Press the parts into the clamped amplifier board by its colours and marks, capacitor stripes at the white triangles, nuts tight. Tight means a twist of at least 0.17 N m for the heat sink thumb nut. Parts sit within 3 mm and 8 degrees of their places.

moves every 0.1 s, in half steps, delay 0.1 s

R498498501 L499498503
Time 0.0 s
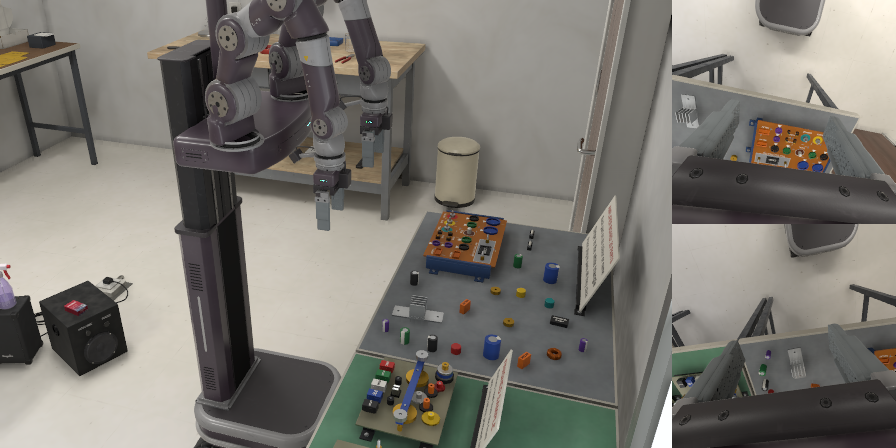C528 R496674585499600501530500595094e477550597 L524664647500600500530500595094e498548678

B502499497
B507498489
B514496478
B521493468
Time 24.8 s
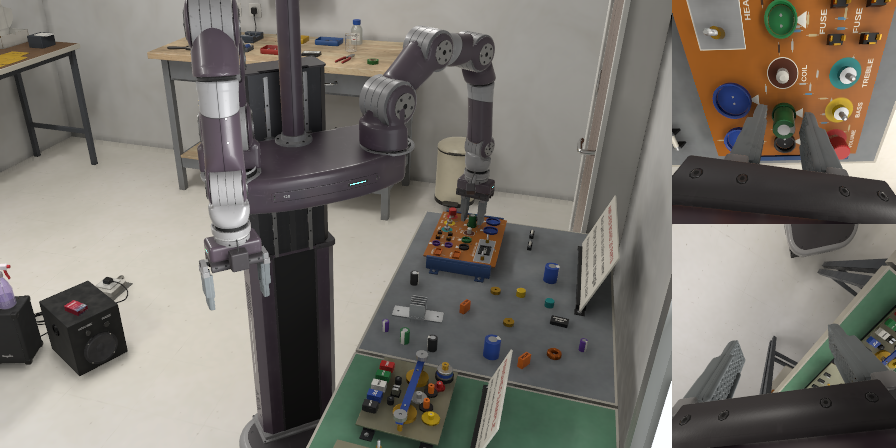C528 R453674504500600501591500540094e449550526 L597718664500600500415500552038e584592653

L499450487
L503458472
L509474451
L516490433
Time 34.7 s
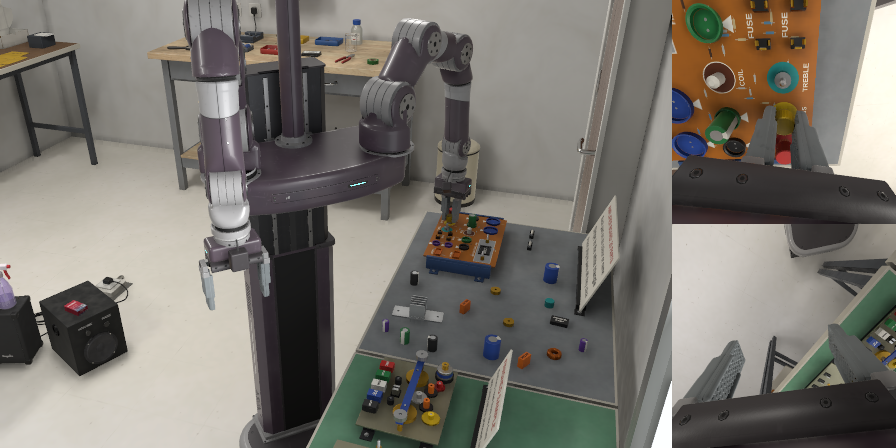C528 R453674504500600501591500540094e450550525 L582721669500600501415500552037e572595657

hold
hold
hold
L499492498
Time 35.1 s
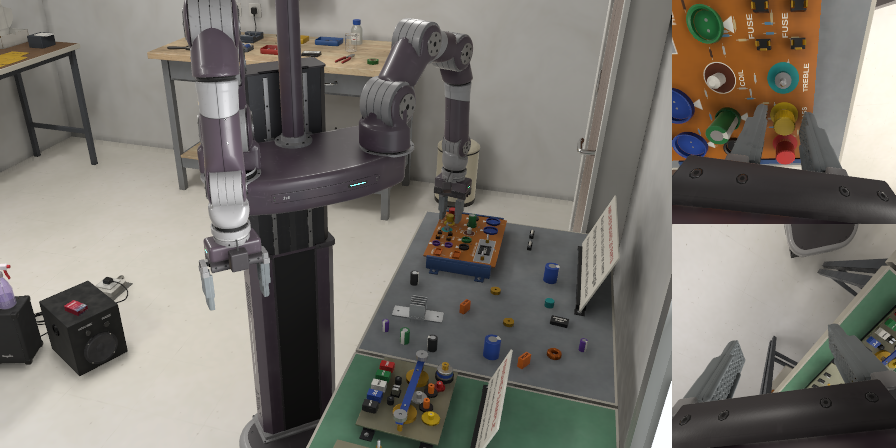C528 R453674504500600501591500540094e450550525 L582721669500600501415500552038e572595657

L499484498
L499466498497500499500
L500450496
L506452487500500500500
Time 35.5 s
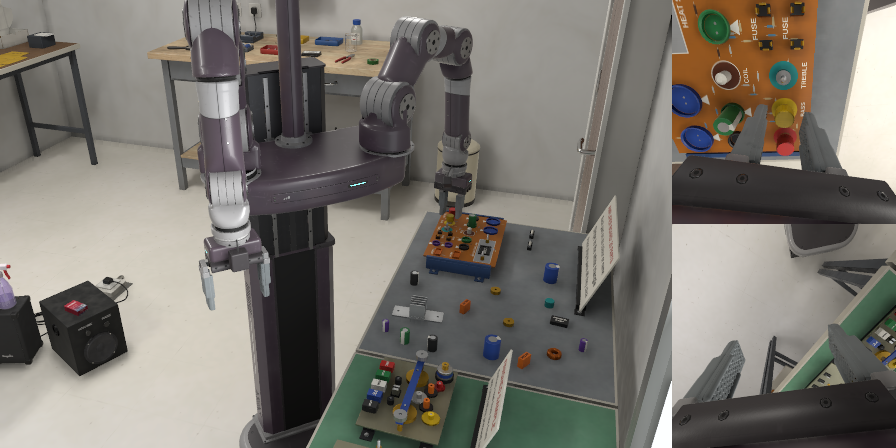C528 R453674504500600501591500540094e450550525 L582714668500600500415500552038e571588656

L514462470
L524478449
L535492432
L543498420
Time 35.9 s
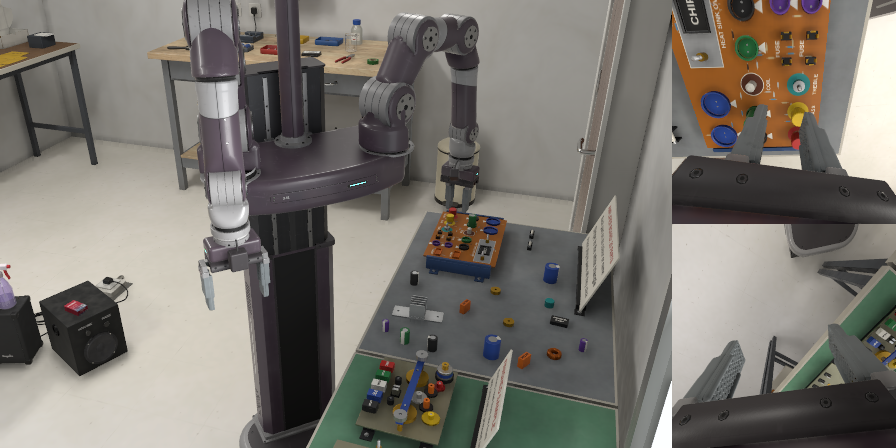C528 R453674504500600501591500540094e450550525 L587709658500600500415500552038e575583648

L545498411
L546500409
L546500409
L546502409
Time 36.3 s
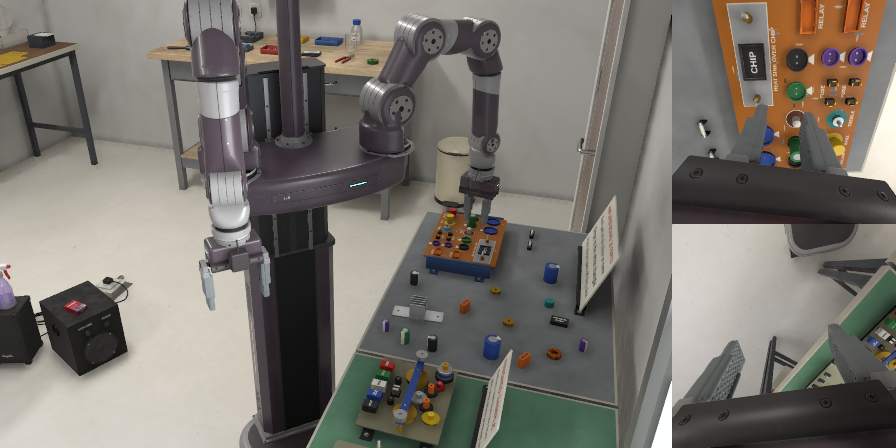C528 R453674504500600501591500540094e450550525 L597709638500600500415500552038e585582633

L547504408
L547510408
L549514409
L546522409
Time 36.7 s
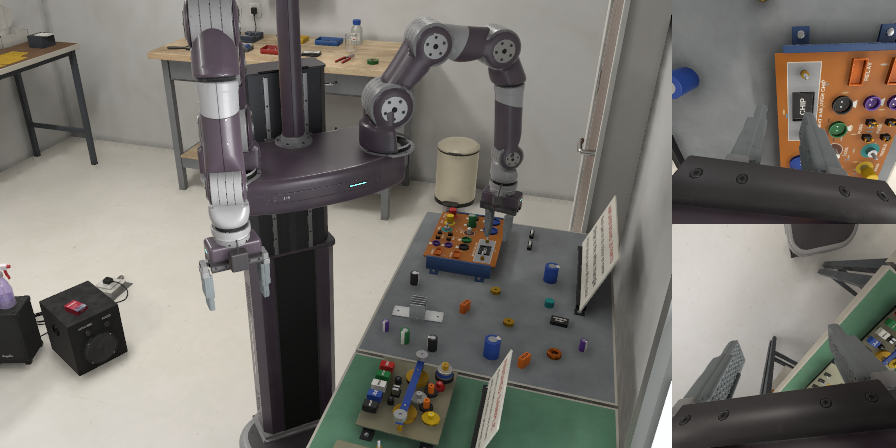C528 R453674504500600501591500540094e450550525 L607711618499600500415499552038e592585617

L549526409
L546530409
L547534408
L547532410
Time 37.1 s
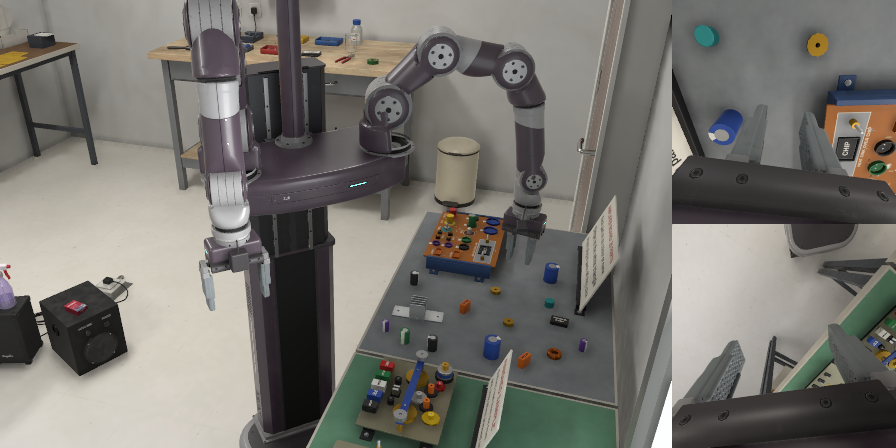C528 R453674504500600501591500540094e450550525 L618718598499600500415499552038e597593601

L545528411
L541524419
L534518431
L525512450
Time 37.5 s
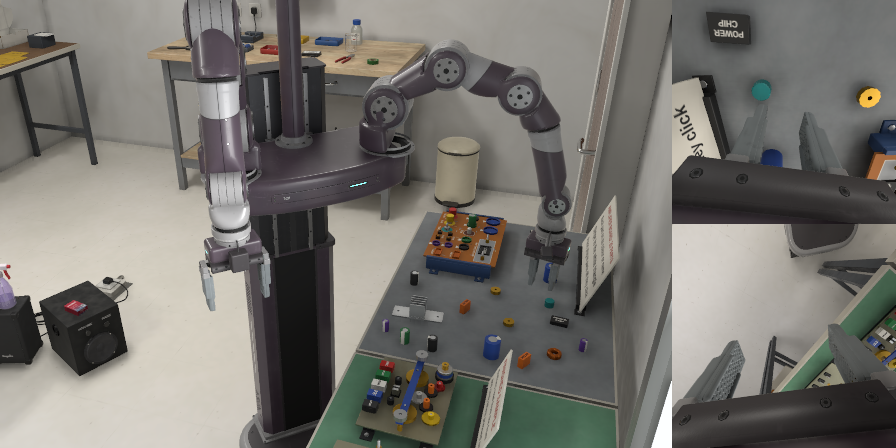C528 R453674504500600501591500540094e450550525 L626724580499600500415499552038e599602589

L517506470
L507502486
hold
hold
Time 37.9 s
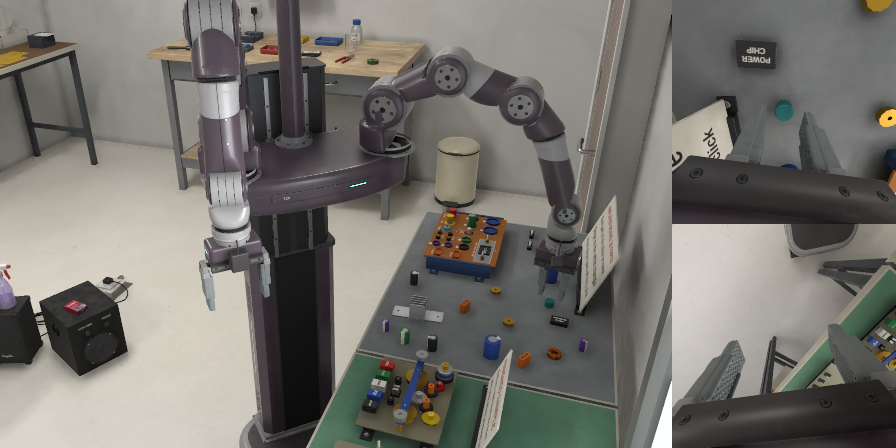C528 R453674504500600501591500540094e449550525 L629725576500600500415500552038e599604586

hold
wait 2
L498498504
hold
hold
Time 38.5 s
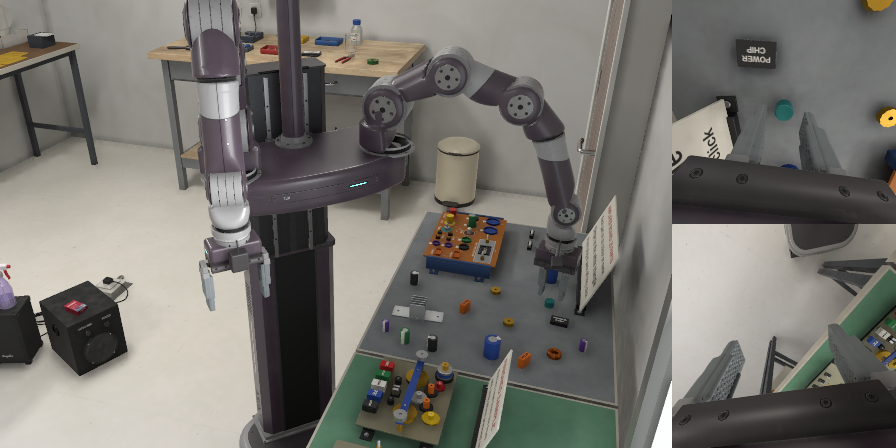C528 R453674504500600501591500540094e450550525 L629725576500600499415500552038e599604587

hold
L498504501
L498512501
L497522499
L497528499
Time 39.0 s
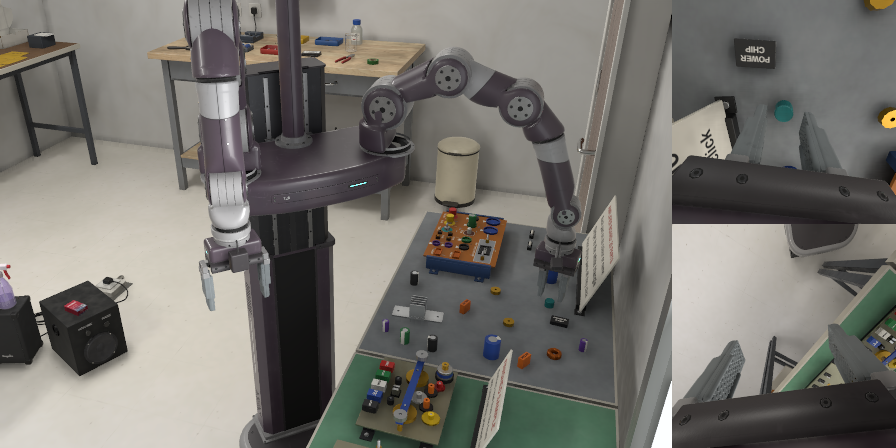C528 R453674504500600501591500540094e450550525 L629727576500600499415500552038e599607587

L498522501
L500510500
L498502501
hold
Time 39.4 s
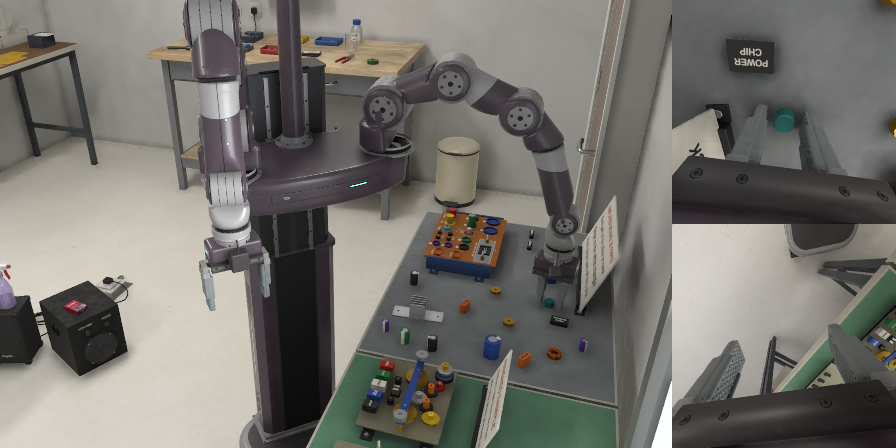C528 R453674504500600501591500540094e450550525 L629731576500600500415500552038e599611586

hold
L498498501502500499462
hold
hold
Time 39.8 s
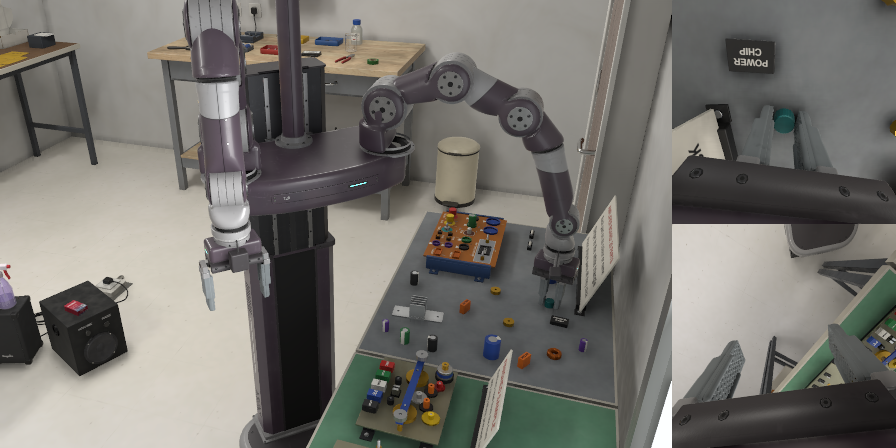C528 R453674504500600501591500540094e450550525 L629731576500600500415500552021e599611586

hold
hold
L497488502
L495476503
L491460513
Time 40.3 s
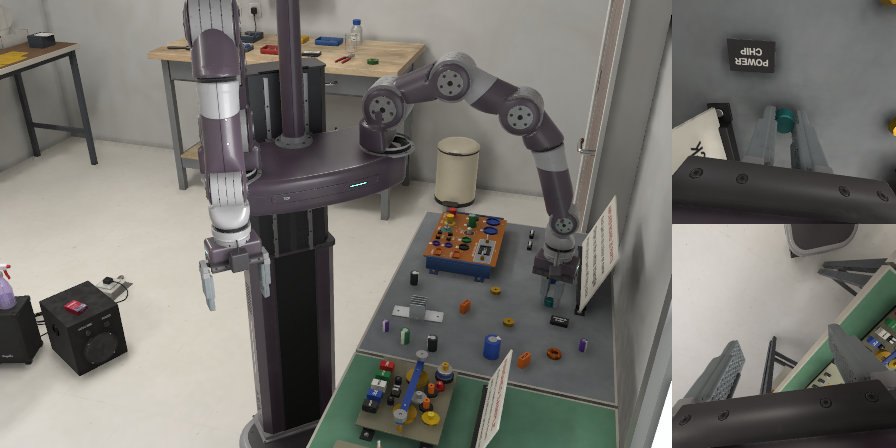C528 R453674504500600501591500540094e450550525 L628729576500600500415500552021e599608586

L483444525
L471434543
L460430559
L451438572
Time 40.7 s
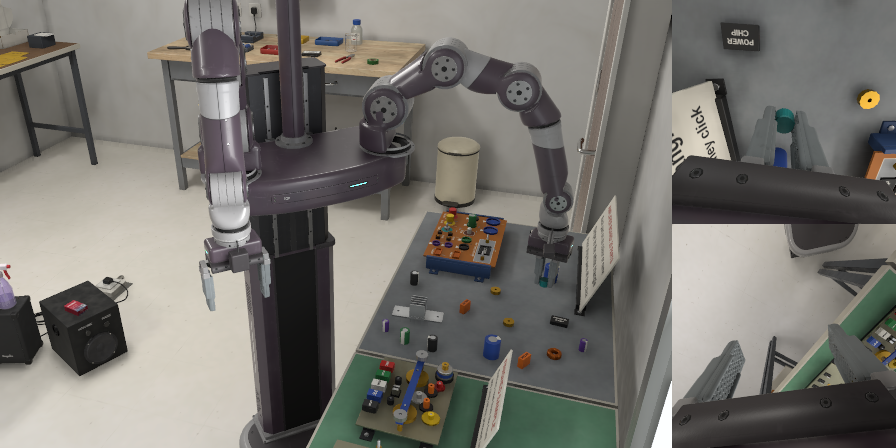C528 R453674504500600501591500540094e450550525 L623716585501600500415501552021e597593592

L447452580
L447470584
L445486585
L445496585
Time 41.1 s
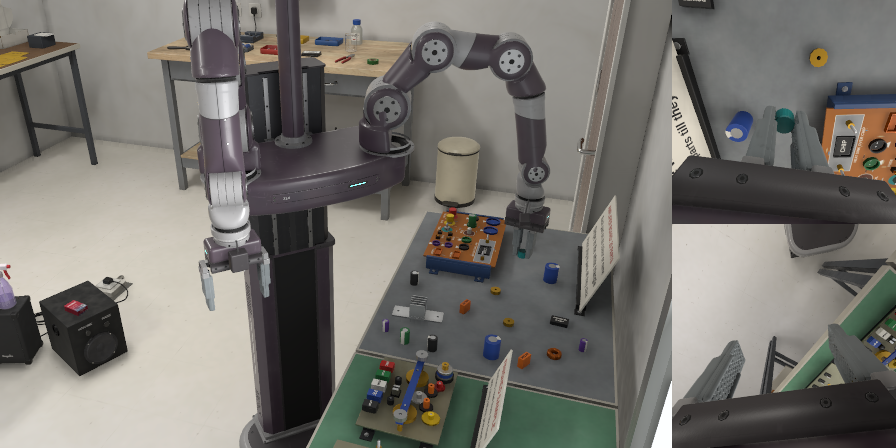C528 R453674504500600501591500540094e450550525 L612709603501600500415501552021e593583605

L444498583
L444498583e477494567
Re498502504 L445500585e462500567
Re498500501 L445500585e452502566
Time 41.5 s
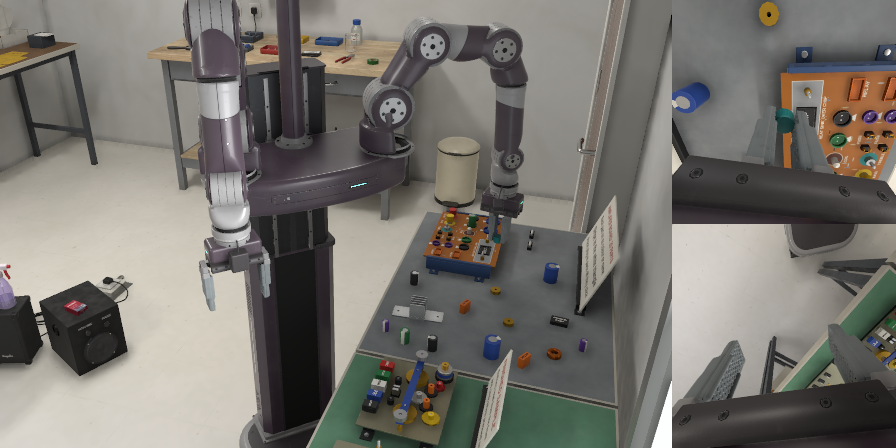C528 R453674504500600501591500540094e449550526 L601709621501600500415501552021e588582619

L447498584
L447498584
L447500584
L447504584
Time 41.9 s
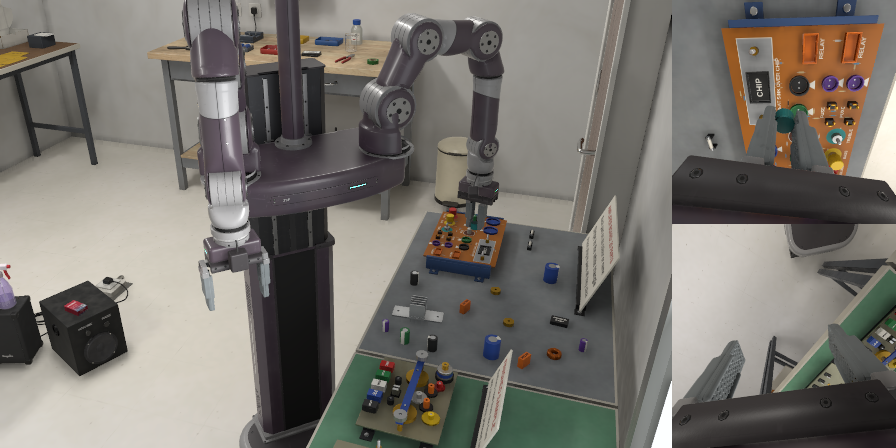C528 R453674504500600501591500540094e449550526 L590709639501600500415500552021e581582636

L452506584
L458516575
L465524563
L474522545
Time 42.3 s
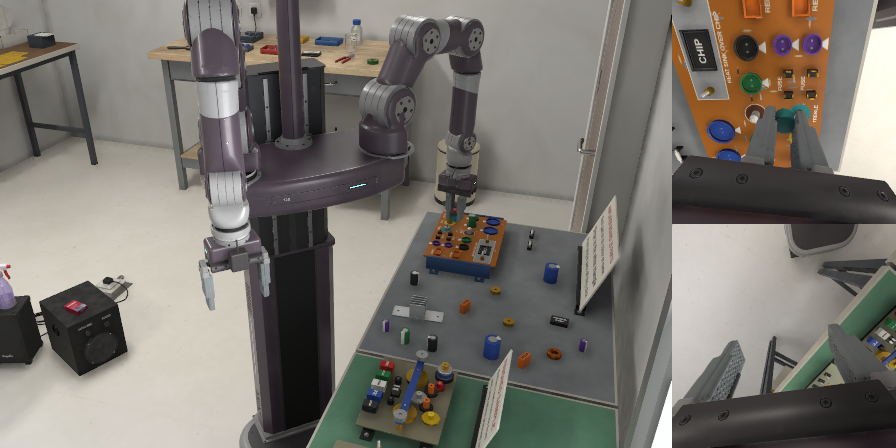C528 R453674504500600501591500540094e449550526 L580713655501600500415501552021e574585650

L487514528
L495506515
hold
hold
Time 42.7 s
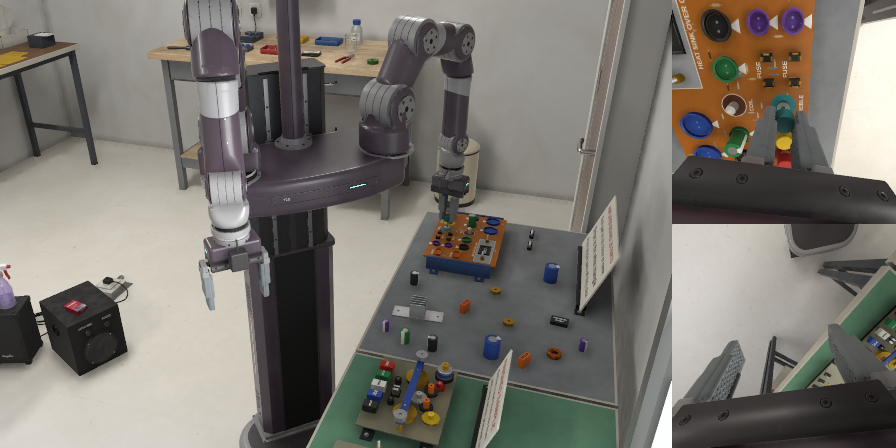C528 R453674504500600501591500540094e449550526 L578715659500600500415500552021e571588652

hold
L499506498
L500512500
L500512500
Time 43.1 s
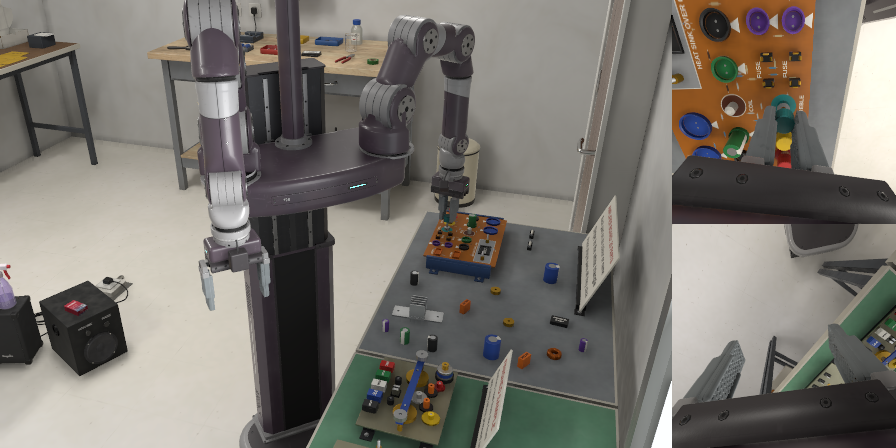C528 R453674504500600501591500540094e449550526 L579716659500600500415500552021e572589652

L500510500
L499510498
L499510498
L499512498
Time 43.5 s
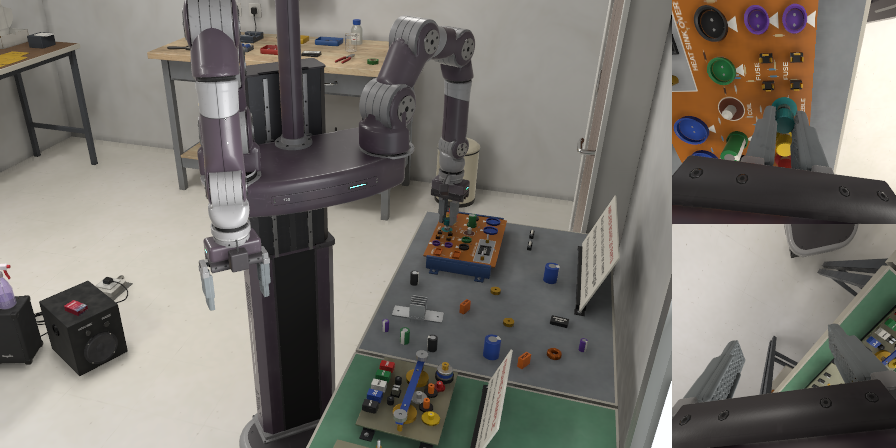C528 R453674504500600501591500540094e449550526 L579719659500600500415500552021e572592653

L500512500
L500510500
L498510501
L498514501
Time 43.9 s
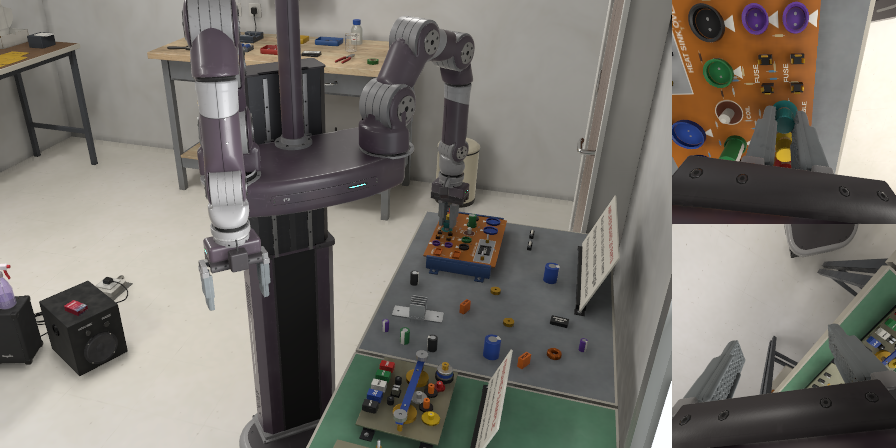C528 R453674504500600501591500540094e449550526 L579720659501600501415500552021e572593652

L500518500498500501500
hold
hold
L500510500
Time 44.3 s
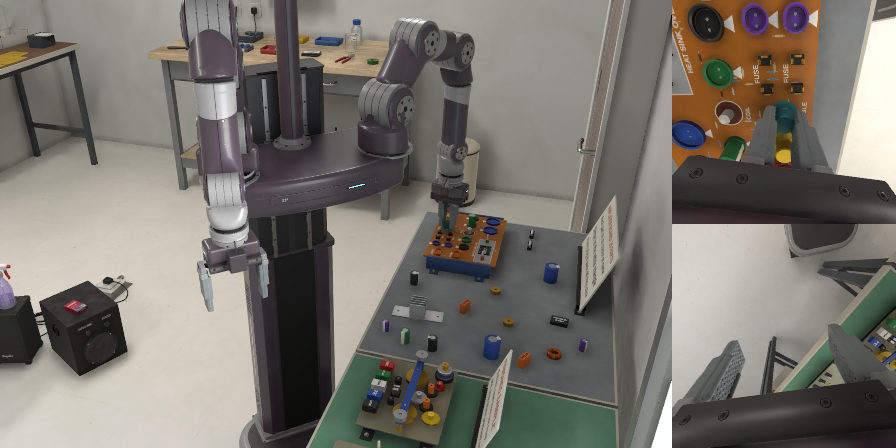C528 R452674504500600501591499540094e449550526 L579720659501600500415500552021e573593653

L498504501
L498502501
hold
hold
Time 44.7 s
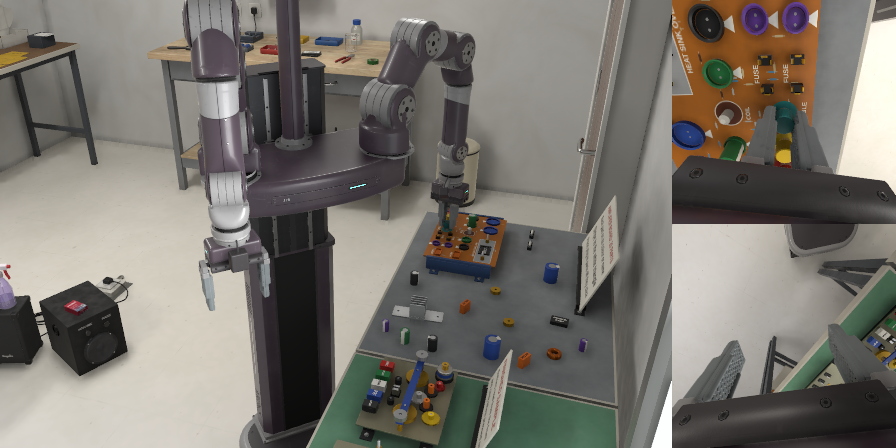C528 R453674504500600501591500540094e449550526 L579720659500600500415500552021e572593653

L498498501
hold
hold
hold
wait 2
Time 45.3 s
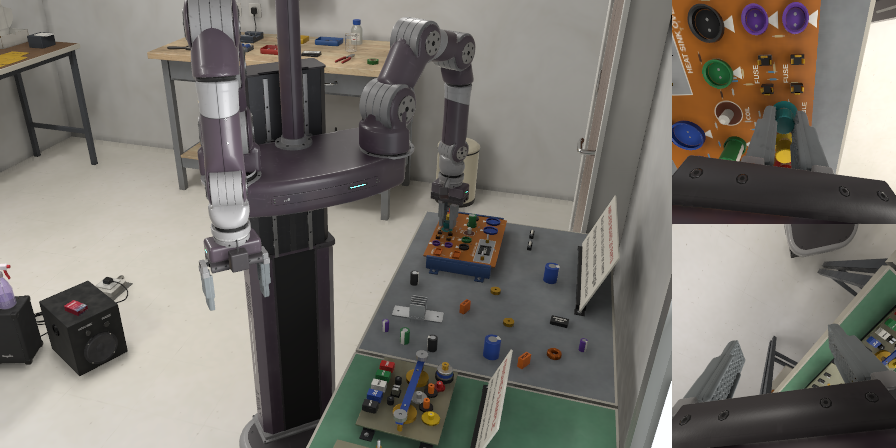C528 R453674504500600501591500540094e449550526 L579720659500600500415500552021e572593653

hold
hold
L497498499500500500523
hold
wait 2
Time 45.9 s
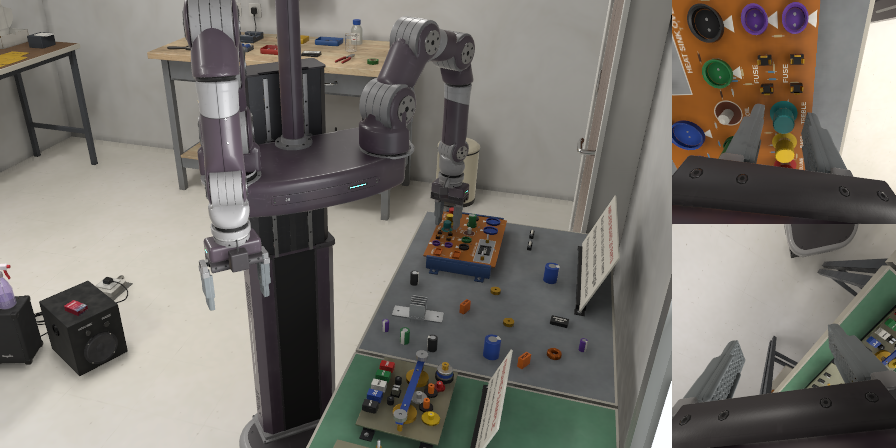C528 R453674504500600501591500540094e449550526 L579720659500600500415500552044e572593653

hold
L500494500
L500488500
L500472500
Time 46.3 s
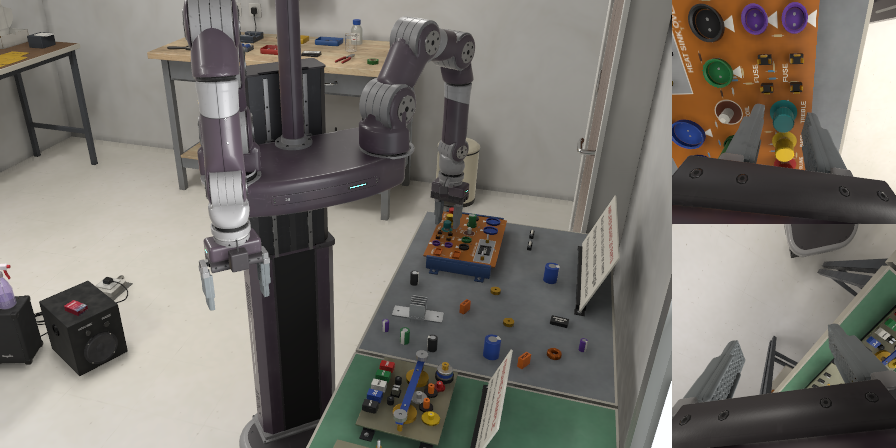C528 R453674504500600501591500540094e449550526 L579719659500600500415500552044e572592653

L500454500
L509450499500508500500
L523460499500516500500
Re501500502 L540474503500526500500e543474511
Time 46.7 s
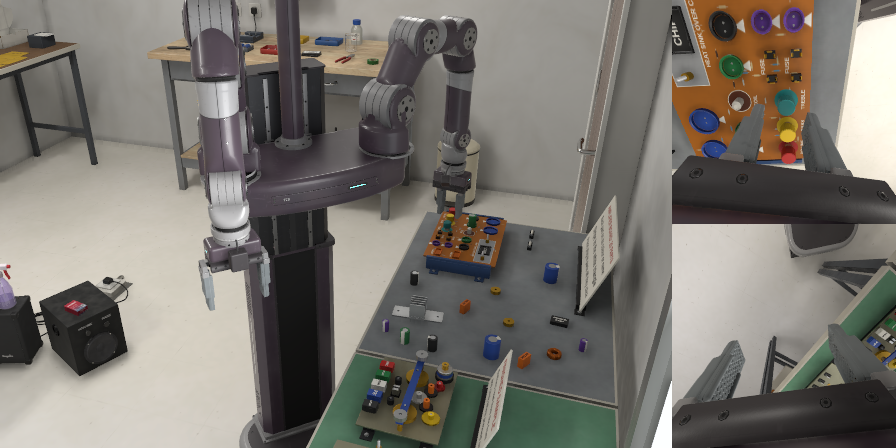C528 R453674504500600501591500540094e449550526 L581710659500600500418500557044e574583652

L555488505500536500500
L557498504500536500500
L544500502500528500500
L530498502499520498500
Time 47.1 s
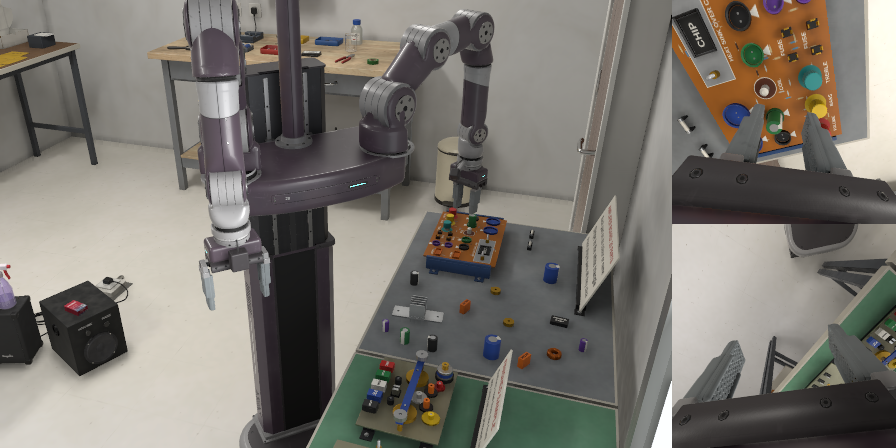C528 R453674504500600501591500540094e449550526 L593708660499600500434499575044e584581653

L523498499499516498500
L523498499499516498500
L524498501499516498500
L526498500499516498500
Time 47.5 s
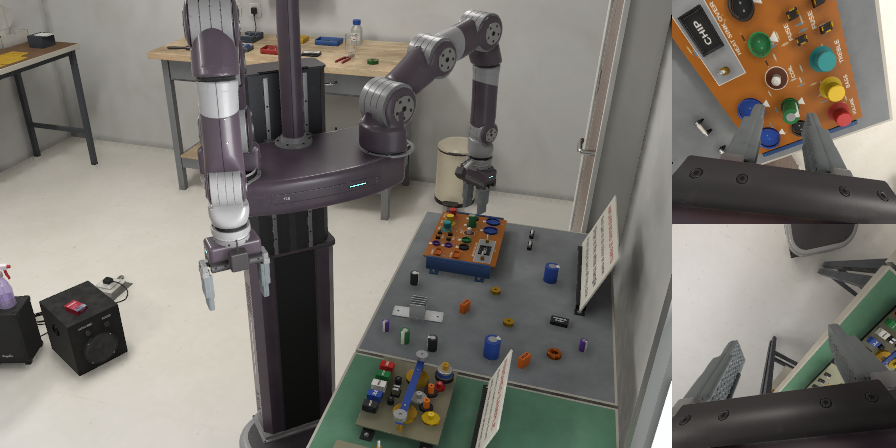C528 R453674504500600501591500540094e449550526 L598708660500600500444500583044e588582653

L540498503499524498500
L565500505500540500500
L583506506500554500500
L590516506500558500500
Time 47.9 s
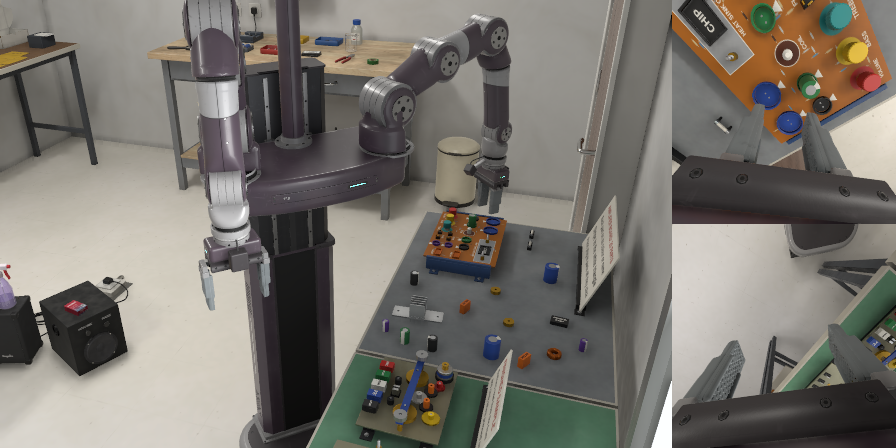C528 R453674504500600501591500540094e449550526 L612709661500600500470500596044e592585649

L593528507499558498500
L591542505501556497500
L584550505501552497500
L573548506501546497500
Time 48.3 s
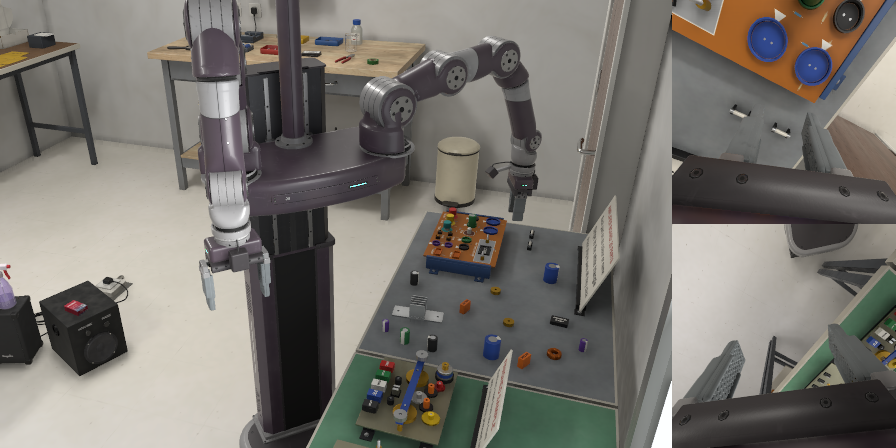C528 R453674504500600501591500540094e449550526 L632718662499600499513501599044e599601646

L555540505501536497500
L535526503502524499500
L519514504502512499500
L506504501501504497500
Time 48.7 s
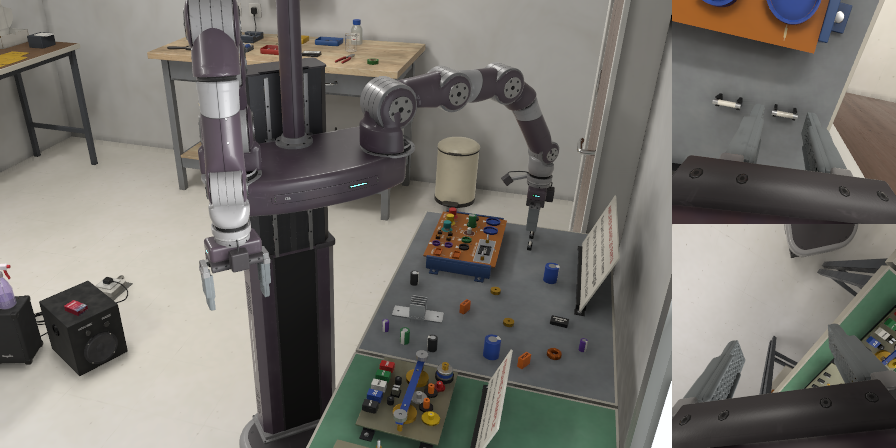C528 R453674504500600501591500540094e449550526 L641725662499600500532500595044e601613644

hold
hold
hold
L498508501
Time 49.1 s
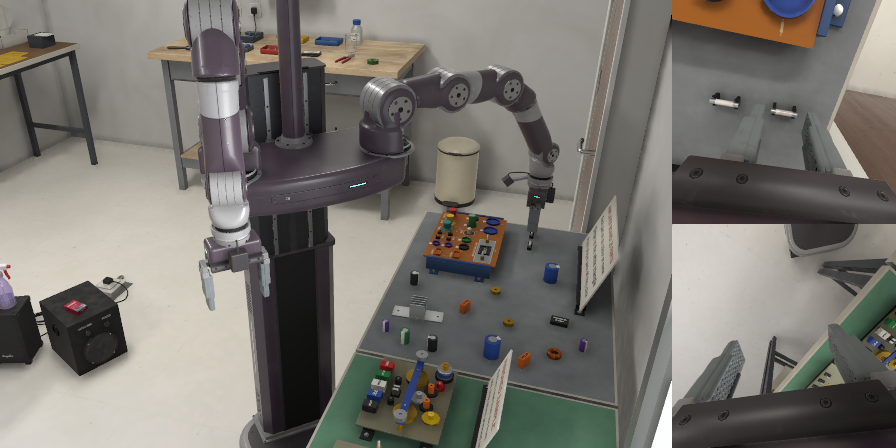C528 R453674504500600501591500540094e449550526 L641725662500600500533500594044e601613644

L500516500
L500518500
L500514500
L497508499
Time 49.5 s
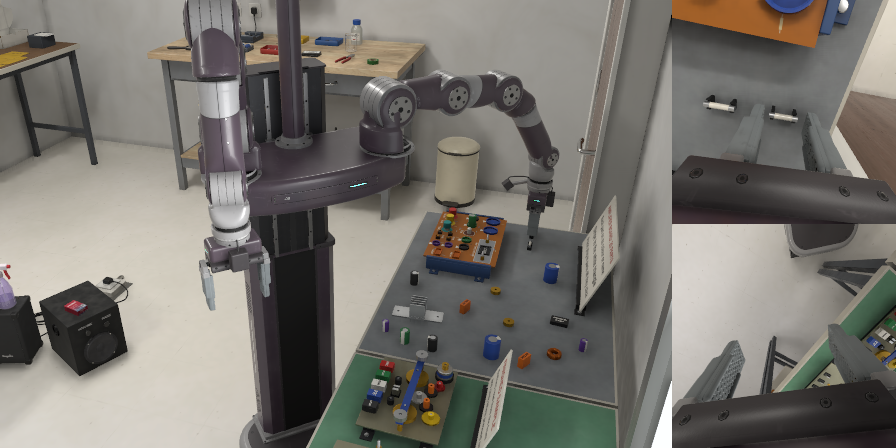C528 R453674504500600501591500540094e449550526 L642729662500600500533500595044e601617644

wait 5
L499498498
hold
hold
hold
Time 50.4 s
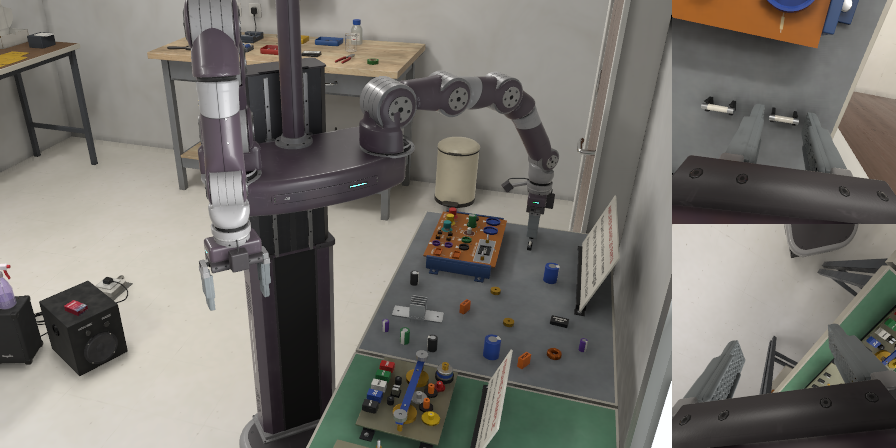C528 R453674504500600501591500540094e449550526 L642729662500600500533500595044e601617644

L497498499500500500460
L497498499500500500460
L500498500500500500469
hold
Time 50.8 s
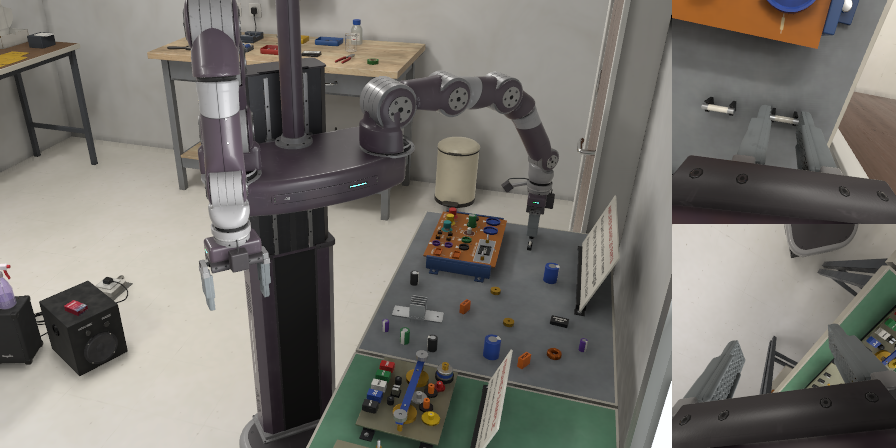C528 R453674504500600501591500540094e449550526 L642729662500600500533500595031e601618644

L497492499
L497484499
L489468498
L478452495
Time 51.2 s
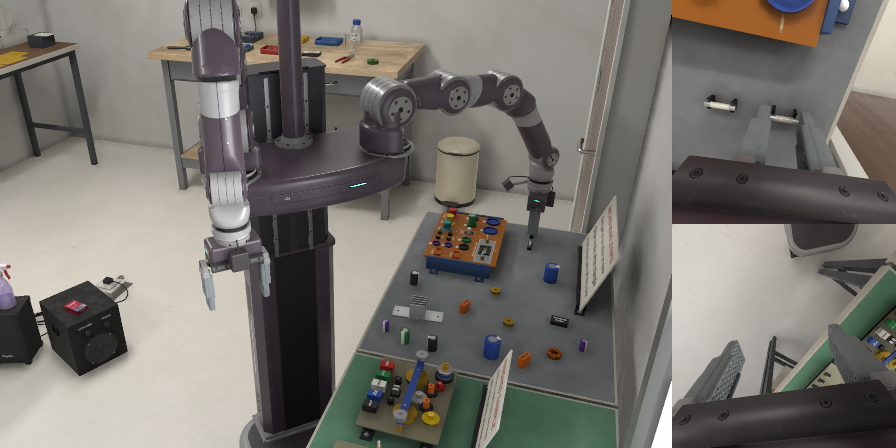C528 R453674504500600501591500540094e449550526 L641726662500600500533500595031e601613644

L459438491
L436432486
L417438482
L404452481
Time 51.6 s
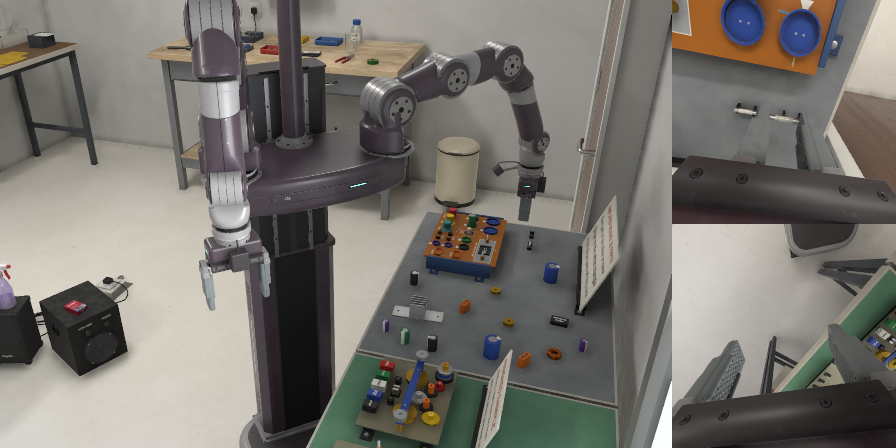C528 R453674504500600501591500540094e449550526 L629713660501600500533499595031e598593645

L399468480
L396484479
L396496479
L396500479
